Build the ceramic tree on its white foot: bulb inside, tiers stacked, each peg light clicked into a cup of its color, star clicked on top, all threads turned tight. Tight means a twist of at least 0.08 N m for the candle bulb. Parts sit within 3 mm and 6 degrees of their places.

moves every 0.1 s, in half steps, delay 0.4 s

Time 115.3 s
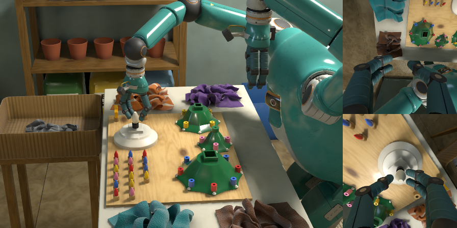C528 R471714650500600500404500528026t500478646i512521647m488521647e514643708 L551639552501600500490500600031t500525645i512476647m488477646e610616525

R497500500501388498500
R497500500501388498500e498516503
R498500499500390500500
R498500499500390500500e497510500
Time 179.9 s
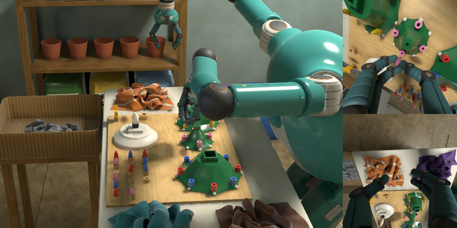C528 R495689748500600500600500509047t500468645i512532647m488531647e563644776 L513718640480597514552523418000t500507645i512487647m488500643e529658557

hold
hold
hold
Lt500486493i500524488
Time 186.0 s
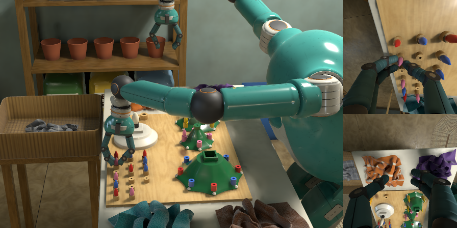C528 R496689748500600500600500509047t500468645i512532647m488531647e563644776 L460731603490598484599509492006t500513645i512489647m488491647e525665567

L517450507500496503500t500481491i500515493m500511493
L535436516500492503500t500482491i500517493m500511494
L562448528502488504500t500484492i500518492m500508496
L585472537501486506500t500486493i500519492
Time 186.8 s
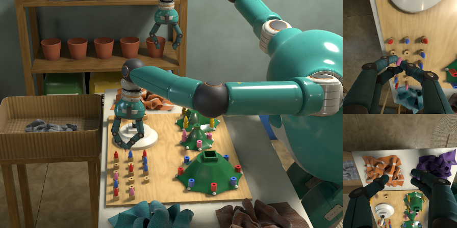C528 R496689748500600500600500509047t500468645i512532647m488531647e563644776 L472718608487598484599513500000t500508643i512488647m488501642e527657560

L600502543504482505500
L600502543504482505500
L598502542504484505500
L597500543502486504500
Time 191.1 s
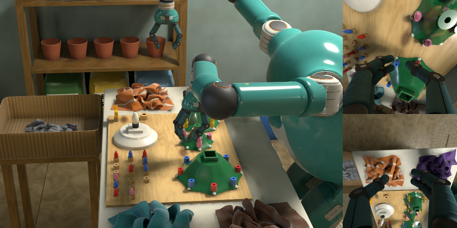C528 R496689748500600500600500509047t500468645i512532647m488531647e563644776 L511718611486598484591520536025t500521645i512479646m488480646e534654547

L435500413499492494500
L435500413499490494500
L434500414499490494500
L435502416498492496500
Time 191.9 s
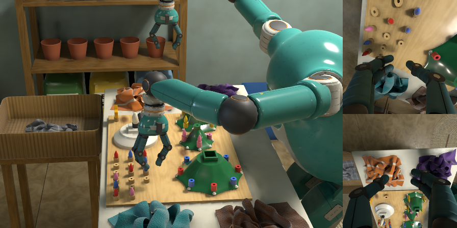C528 R496689748500600500600500509047t500468645i512532647m488531647e563644776 L484718576498598482588511547026t500522645i512479646m488479647e541655536

L496518495
L500506500499500502500
hold
hold
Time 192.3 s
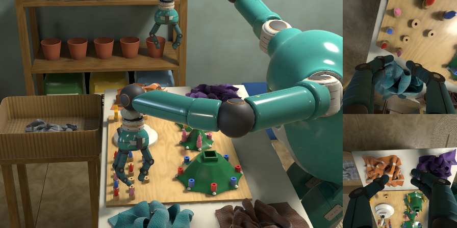C528 R495689748500600500600500509047t500468645i512532647m488531647e563644776 L475723564501598481587508549026t500522645i512479646m488479647e539659538

hold
L499516502t500496500i500504500m500505500
L499530502
L500532500t500496500i500505500m500506500
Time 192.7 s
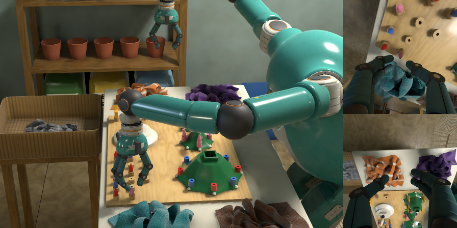C528 R496689748500600500600500509047t500468645i512532647m488531647e563644776 L475725564501598481587509549026t500522645i512479646m488479647e539659538

L500522500t500496500i500505500m500506500
Lt500496500i500505500m500506500
L500504500t500496500i500505500m500506500
Lt500496500i500505500m500506499
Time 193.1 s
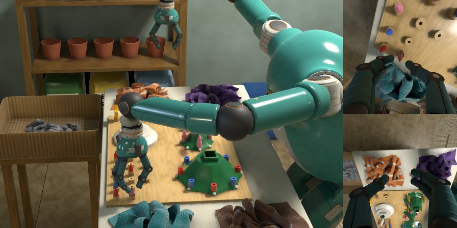C528 R496689748500600500600500509047t500468645i512532647m488531647e563644776 L475729564501598481587509549019t500519645i512482646m488483647e539662538

Lt500496500i500505500m500506499
Lt500496500i500505500m500505500
L502498501t500499500i500501500m500499500
L502488501t500493497i500506497m500504498
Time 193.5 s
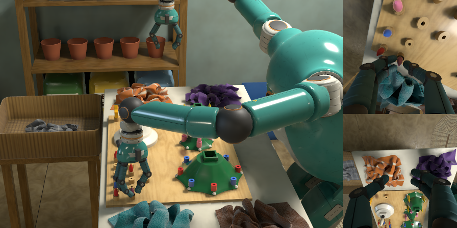C528 R496689748500600500600500509047t500468645i512532647m488531647e563644776 L475731564501598481587509549009t500514645i512487646m488489647e539662538

L502474501500498500500t500486493i500512494m500509495
L504450505500492500500t500481490i500516492m500513493
L511430515502482501500t500484492
L527432537500474503500i500519492m500507497e503460502
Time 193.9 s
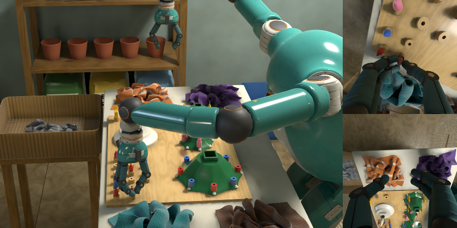C528 R496689748500600500600500509047t500468645i512532647m488531647e563644776 L475730564501598481587509549004t500512645i512489647m488493646e539662538

L542448561499470502500
L553472573499466502500
L557490578499464502500i500519491m500506497
L557498578499464502500
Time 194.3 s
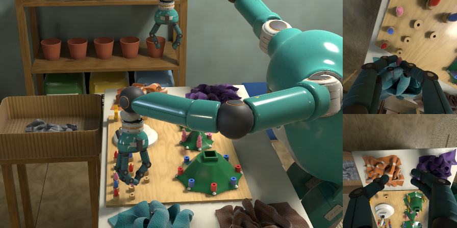C528 R496689748500600500600500509047t500468645i512532647m488531647e563644776 L477719567502598481582509557000t500508643i512488647m488501642e540656538

L555500577499464502500
L553500576499464502500
L552500575499464502500
L553502573498464503500
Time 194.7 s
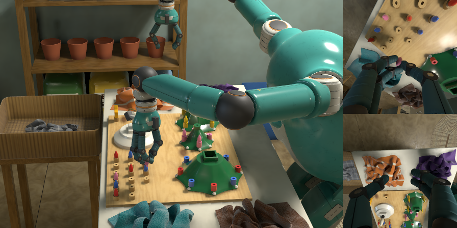C528 R496689748500600500600500509047t500468645i512532647m488531647e563644776 L490713584505598481562512577000t500508644i512488647m488501643e538653541

L553502573498464503500
L553500573497464500500e479488542
L553500573497462500500e480488545
L553500576498462503500
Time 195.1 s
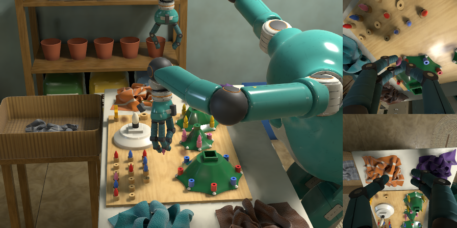C528 R496689748500600500600500509047t500468645i512532647m488531647e563644776 L500713598507598481543514589000t500508644i512488647m488501643e534653547

L553500576498464503500i500520490
L555500577496464502500
L557502578496464502500
L560502581496466502500
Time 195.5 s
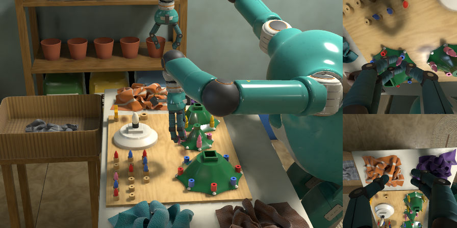C528 R496689748500600500600500509047t500468645i512532647m488531647e563644776 L513714616511598481514518597000t500508644i512488647m488501643e530651556

L560504581496466502500
L553510576496470502500
L546518563497476500500
L529524538499484502500
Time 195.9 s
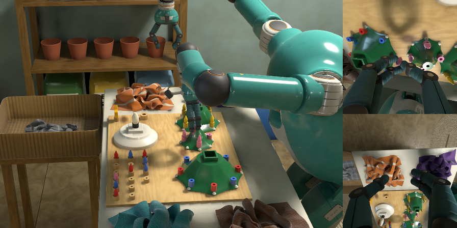C528 R496689748500600500600500509047t500468645i512532647m488531647e563644776 L524714631513597481492521597000t500508644i512488647m488501643e526650570

L511524515
L502516504
hold
Lt500487494i500521490
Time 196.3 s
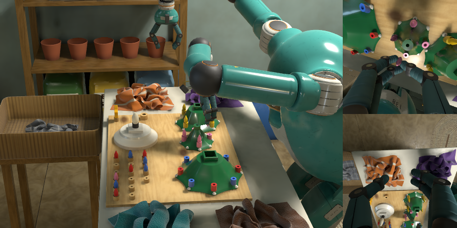C528 R496689748500600500600500509047t500468645i512532647m488531647e563644776 L535717646516597480471523593000t500508644i512488647m488501643e524651583

hold
hold
L498508496500500497500
L495518494499500494500
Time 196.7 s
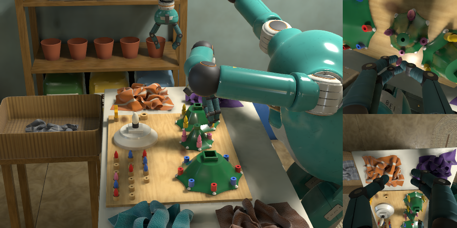C528 R496689748500600500600500509047t500468645i512532647m488531647e563644776 L535719646515597481471523593000t500508644i512488647m488501643e523652583

L494522495
L496520499
L500518500e499504504
L500516500e500502500
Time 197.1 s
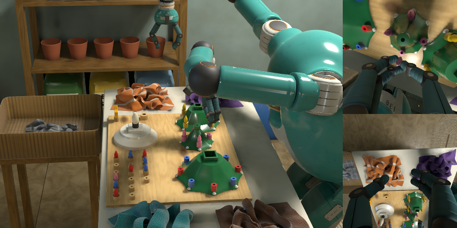C528 R496689748500600500600500509047t500468645i512532647m488531647e563644776 L535720646517597481471524593000t500509644i512489647m488501642e523654583

L500516500
L500520500
L500526500
L501528498
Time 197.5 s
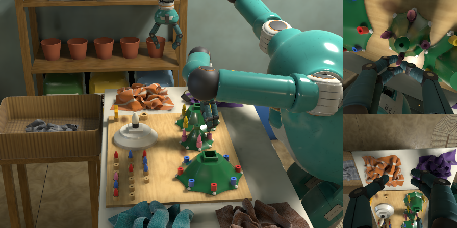C528 R496689748500600500600500509047t500468645i512532647m488531647e563644776 L534724645518596480471524593000t500509644i512489647m488501642e523656583

L501522498
Lt500485493i500518493
hold
L500518497
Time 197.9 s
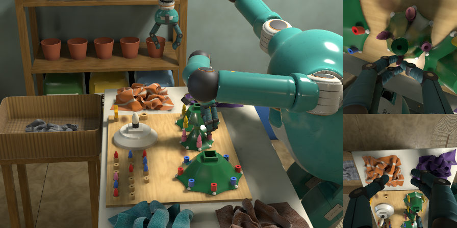C528 R496689748500600500600500509047t500468645i512532647m488531647e563643776 L534727646518596481471524593000t500508643i512488646m488501642e523657583

Lt500490495i500514495m500505498
L500512497t500497498i500506498m500502499
L501508498t500501500i500500499m500499500
L501502498t500503501i500499500m500498500
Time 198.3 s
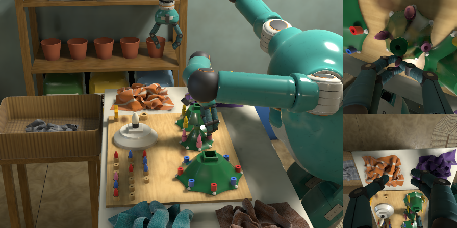C528 R496689748500600500600500509047t500468645i512532647m488531647e563643776 L534728646517597481471524593000t500506642i512486647m488500643e523657584

L501494498t500503500i500497500m500497500
L501482498t500504500i500496500m500496500
L500468500t500512501i500491499m500484502
L497446498500492503500t500513502i500495500m500483503
L489430492502484504500t500509502m500485503
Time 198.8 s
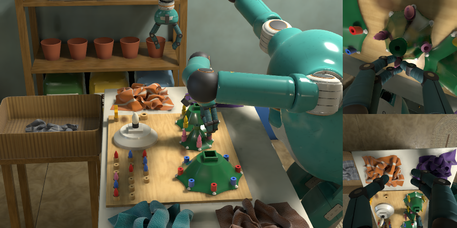C528 R495689748500600500600500509047t500468645i512532647m488531647e563643776 L535727646518596480471524593002t500510643i512484647m488498643e523657583

L464446468502476507500
L436474446504468508500i500501500m500496501
L421494435504464508500
L421500435504464508500m500498501
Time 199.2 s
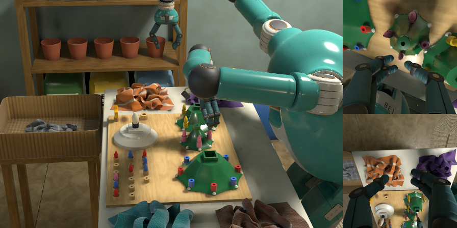C528 R496689748500600500600500509047t500468645i512532647m488531647e563643776 L533715644517597483464522591024t500522645i512478647m488482646e524651581

L426500439502464507500e515496442
L429500441504464505500e518496449
L431500442505464506500
L434500442505464506500
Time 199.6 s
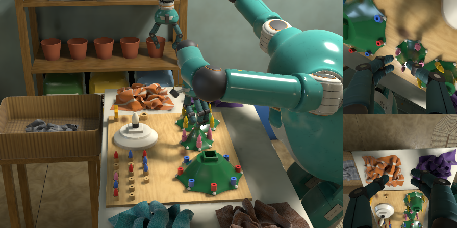C528 R495689748500600500600500509047t500468645i512532647m488531647e563643776 L518714633515598489443518580025t500522645i512479647m488480646e527650566

L432500443504462505500
L434500444505462504500
L434500444505464504500
L434500444505464504500
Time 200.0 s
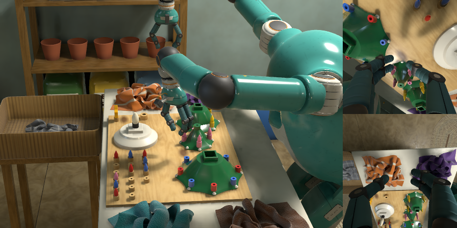C528 R496689748500600500600500509047t500468645i512532647m488531647e563644776 L503714621513599496423512562026t500522645i512479647m488479647e530650556

L432500443506464502500
L431498442506464502500
L429500441506464502500
L429500441506464502500
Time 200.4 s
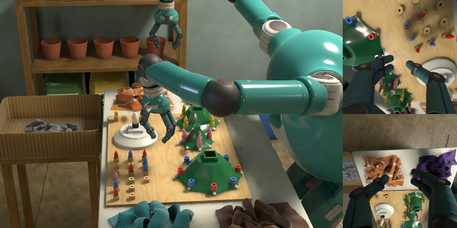C528 R496689748500600500600500509047t500468645i512532647m488531647e563644776 L489714609511599503408509539026t500522645i512479647m488479647e532652551

L426502439506462499500
L426508439506464499500
L441530452506468499500
L461550469506472499500
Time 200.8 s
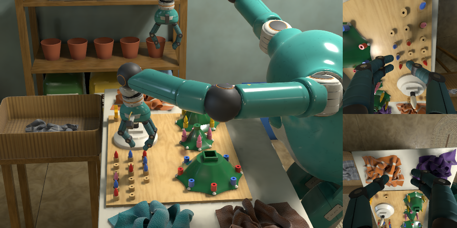C528 R496689748500600500600500509047t500468645i512532647m488531647e563644776 L474714596508599511401507513026t500522645i512479647m488479647e532654550

L482550484503482500500
L495536494502492501500
L498518499
hold
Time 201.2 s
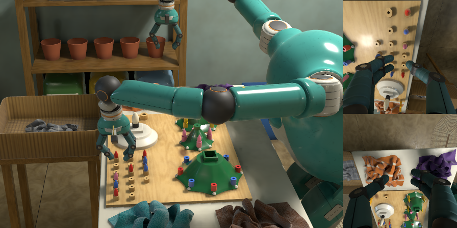C528 R496689748500600500600500509047t500468645i512532647m488531647e563644776 L461721586507598518401509488026t500522645i512479647m488479647e529660555

hold
hold
hold
L500514497t500497501i500505500m500505500
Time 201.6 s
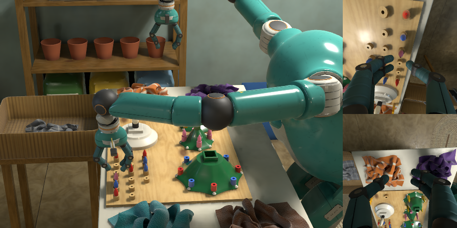C528 R496689748500600500600500509047t500468645i512532647m488531647e563644776 L460724586506598518401508486026t500522645i512479647m488479647e529662555

L501530496t500496501m500506500
L501532496t500496500i500505500
L501522498t500494500i500505500m500506500
L500510500t500494500i500505500m500506500
Li500505500m500506500
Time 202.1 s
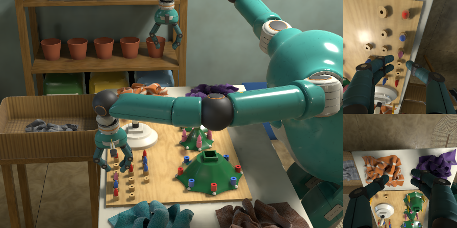C528 R496689748500600500600500509047t500468645i512532647m488531647e563644776 L460728585506598518401508486019t500519646i512483647m488483647e529664555

Lt500495500i500506500m500506500
Lt500494500i500506500m500506500
Lt500499500i500501500m500506500
L500498500t500493496i500507496m500505497
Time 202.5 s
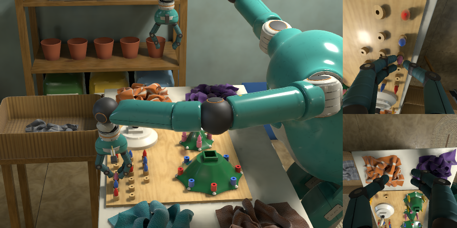C528 R496689748500600500600500509047t500468645i512532647m488531647e563644776 L460730585506598518401508486009t500514646i512487647m488488647e529665555

L500488500t500486492i500513493m500509494
L502474501t500480489i500517492m500512493
L507450510498498499500t500482491i500518492m500509495
L519434521500498497500t500487494i500517493m500505498e505454494
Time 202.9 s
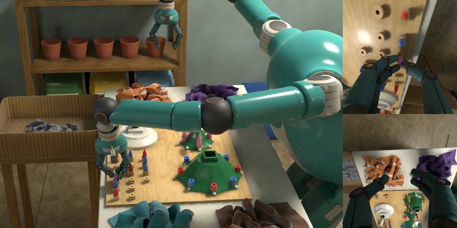C528 R496689748500600500600500509047t500468645i512532647m488531647e563644776 L461730585506598518401508486002t500511645i512488647m488496646e529665555

L537442544501498496500t500494498i500513495m500499501e511456485
L553462563499496494500t500496499i500511496m500497502e513470482
L563482576499496494500m500498501
L567492578499496494500t500493496i500512495m500500499
